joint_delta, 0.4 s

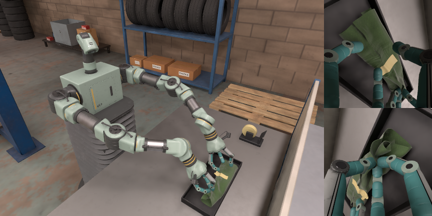R joints 80 0 -88 37 -137 57 31, 793 -19 52, 64 10 -76, -77 3 -64, 1, tips 0 -12 143, 8 2 143, -5 1 145. L joints 93 8 -121 41 -98 53 29, 787 136 67, 53 -1 -85, 84 8 53, 57, tips 0 36 147, 32 -18 147, -32 -19 146. Torso joints 307. Base. Camera 990 -604 854, -52 66 -54, 79 61 -1

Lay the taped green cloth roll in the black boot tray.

R496498501494504499496530t500523485i469485473m534482466 L515489488522478503587499t500500500i500500500m501501500
